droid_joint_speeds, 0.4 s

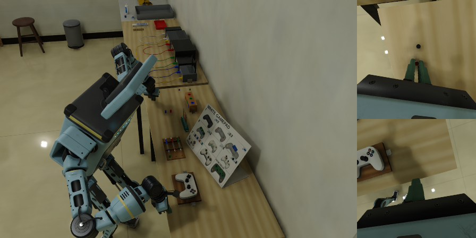R joints 86 51 -60 117 -115 85 29, 512 -215 124, 31 17 -93, 49 -87 0, 0. L joints 84 136 -120 116 -130 31 107, -11 688 18, -5 38 -92, 99 17 2, 10. Torso joints 407. Base. Camera 834 -958 1364, -28 72 -64, 93 38 2

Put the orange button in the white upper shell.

[0.00, 0.00, 0.00, 0.00, 0.00, 0.00, 0.00, 1.00, -0.06, 0.03, 0.05, 0.03, 0.05, -0.01, -0.04, 0.94, 0.000, 0.000, 0.000, 0.000]
